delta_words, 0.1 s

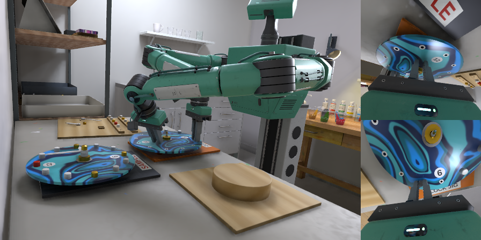R 77 238 896, 0 100 0, -43 0 90, 12. L -63 240 836, 27 84 46, -87 0 50, 13. Base. Camera 292, 2 19 98, 100 -8 0

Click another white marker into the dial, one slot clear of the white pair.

R left 1 down 2 tipaway 0 open 13 L down 7 near 1 tipaway 0 open 1 B500500500
